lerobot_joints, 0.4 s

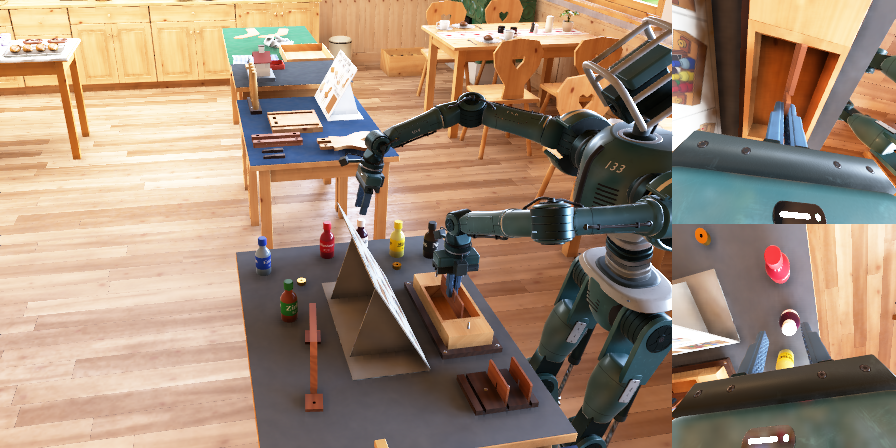R joints 101 43 -122 58 -71 62 9, 618 -401 1015, 21 1 -98, 1 -100 -1, 46. L joints 93 3 -117 80 -82 65 -16, 454 -32 932, 1 0 -100, -100 0 -1, 4. Torso joints 483. Base. Camera 1047 1312 1904, -18 -86 -47, -98 20 1
{"right_j1.pos": 101.2, "right_j2.pos": 43.5, "right_j3.pos": -122.5, "right_j4.pos": 57.6, "right_j5.pos": -70.5, "right_j6.pos": 61.9, "right_j7.pos": 8.8, "right_grip.pos": 42, "left_j1.pos": 93.0, "left_j2.pos": 2.5, "left_j3.pos": -116.6, "left_j4.pos": 79.7, "left_j5.pos": -82.1, "left_j6.pos": 64.6, "left_j7.pos": -15.5, "left_grip.pos": 4, "t1.pos": 483.3, "forward.pos": 0.0, "left.pos": 0.0, "turn_left.pos": 0.0}

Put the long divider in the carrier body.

{"right_j1.pos": 101.2, "right_j2.pos": 43.5, "right_j3.pos": -122.5, "right_j4.pos": 57.6, "right_j5.pos": -70.5, "right_j6.pos": 61.9, "right_j7.pos": 8.8, "right_grip.pos": 42, "left_j1.pos": 91.9, "left_j2.pos": 2.2, "left_j3.pos": -117.1, "left_j4.pos": 78.9, "left_j5.pos": -82.8, "left_j6.pos": 64.0, "left_j7.pos": -15.6, "left_grip.pos": 0, "t1.pos": 483.3, "forward.pos": 0.0, "left.pos": 0.0, "turn_left.pos": 0.0}
